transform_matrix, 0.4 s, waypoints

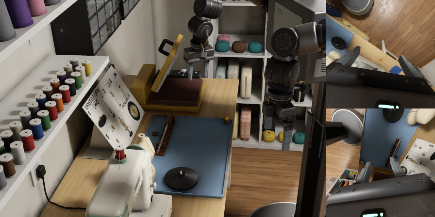R 459 -77 387, 3 -10 -99, 99 11 2, 52. L 379 472 431, 0 0 -100, 0 100 0, 110. Base. Camera 904 1485 1167, -16 -85 -50, -98 21 -5
right matrix: -0.112 0.993 0.033 0.459 0.989 0.115 -0.095 -0.077 -0.098 0.022 -0.995 0.387; gripper: 0.052
left matrix: -1.000 0.000 0.000 0.379 0.000 1.000 -0.001 0.472 0.000 -0.001 -1.000 0.431; gripper: 0.110
base: 0.000 0.000 0.000

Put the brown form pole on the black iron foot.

right matrix: 0.554 0.832 0.034 0.468 0.824 -0.543 -0.164 -0.124 -0.118 0.119 -0.986 0.334
left matrix: -1.000 -0.001 0.000 0.378 -0.001 1.000 -0.001 0.472 0.000 -0.001 -1.000 0.431
